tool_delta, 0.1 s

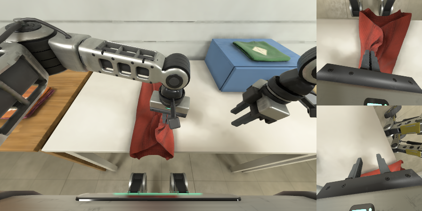R 267 307 195, -19 98 7, -36 0 -93, 42. L 31 344 203, -4 100 1, -97 -4 22, 3. Base. Head 0 52. Camera 1219, 0 78 62, 100 0 0

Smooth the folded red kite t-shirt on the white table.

L499494493500500500497 B500500500
